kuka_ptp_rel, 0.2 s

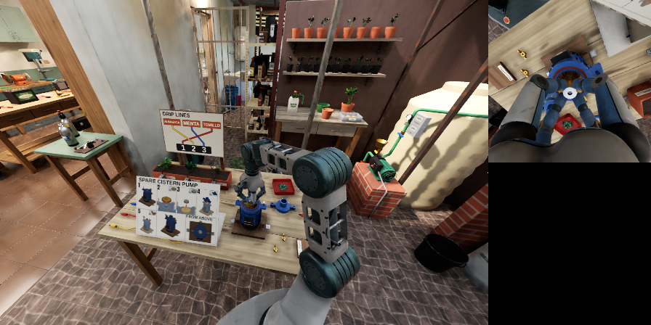R joints 62 -73 15 100 0 65 23, 507 -71 201, -1 0 -100, 98 -20 -1, 20, tips 0 -19 158, 20 0 157, 0 20 158, -19 0 157. Torso joints 575. Base. Camera 23 133 783, 77 -27 -58, -33 -94 0

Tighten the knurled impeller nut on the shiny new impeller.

PTP_REL {A1 -0.14, A2 0.15, A3 0.19, A4 -0.24, A5 0.14, A6 0.05, A7 22.44}
GRIP(4.7)
